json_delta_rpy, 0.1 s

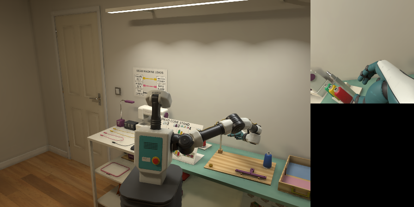R 579 -444 184, 25 93 -29, 97 -26 0, 30, tips 15 25 124, 23 70 125, 6 70 125, -10 40 66, -22 39 60. Base. Camera -1278 -404 912, 92 28 -26, 29 -96 -2

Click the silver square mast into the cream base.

{"arm": {"position": {"x": 0.7, "y": 2.1, "z": -1.2}}}
